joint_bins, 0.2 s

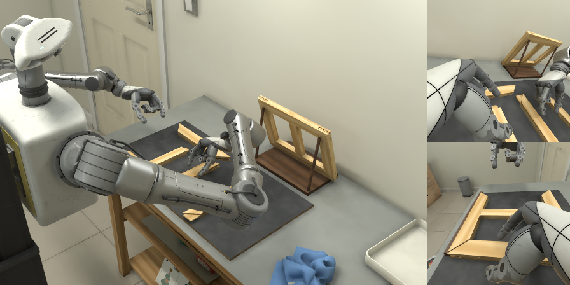R joints 51 31 -48 91 106 -79 -12, 519 -3 71, -63 9 -77, 15 99 0, 33, tips 13 17 134, 16 84 136, 7 47 78, -11 43 69. L joints 10 74 -23 130 84 -28 50, 518 236 157, -11 -80 -58, -99 14 0, 34, tips 13 -16 134, 16 -85 135, 7 -47 80, -11 -43 71. Torso joints 664. Base. Camera -292 -1088 1089, 53 64 -56, 77 -63 0

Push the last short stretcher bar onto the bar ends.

115 148 138 150 127 143 150 79 128 128 128 128 128 128 128 128 128 128 128 129 152 113 114 121 148 109 100 85 128 128 128 128 128 128 128 128 128 128 128 128 128 128 128 128
